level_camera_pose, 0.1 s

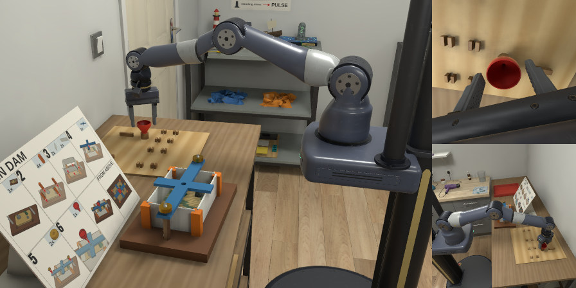R -251 582 1440, 0 100 -1, -96 0 -29, 64. Base. Camera 1492, 0 42 91, 100 -1 0
R437646610500600499404500471064 B500500500

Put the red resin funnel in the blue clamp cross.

R437647610500600499404500471064
